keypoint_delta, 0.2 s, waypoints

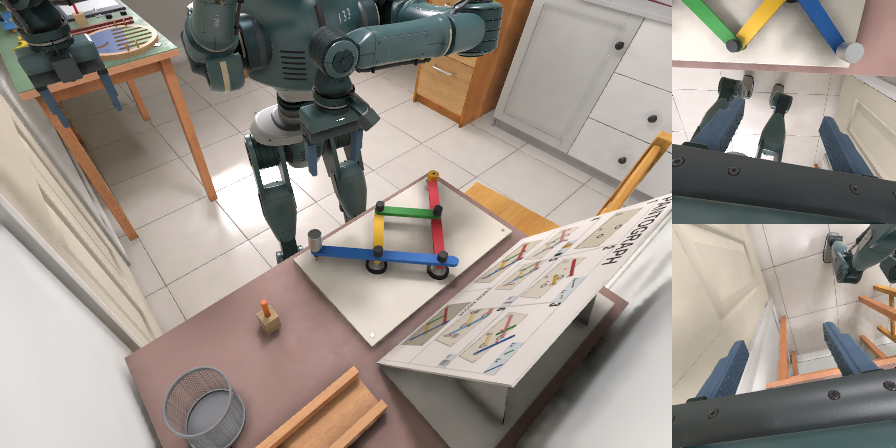R -461 372 616, 0 100 0, 80 0 60, 81. L -5 452 565, 0 100 0, -88 0 -47, 81. Base. Camera 634, 0 75 67, 100 0 0

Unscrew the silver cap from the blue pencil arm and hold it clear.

R514552482544500512457500488 L480522450533500511468500488 B500500500
